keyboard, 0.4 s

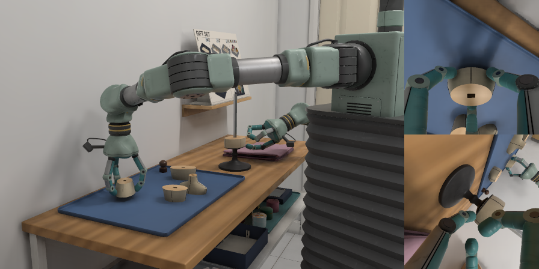R 168 312 1419, -86 44 -28, -41 -90 -13, 10, tips 0 0 147, 16 10 108, -17 10 108. L -223 354 1077, 0 100 0, -52 0 86, 57, tips 0 35 146, 31 -17 146, -34 -19 147. Base. Camera 1228, 0 19 98, 100 1 0

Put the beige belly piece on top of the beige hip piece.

R> x1 L> r37 x15
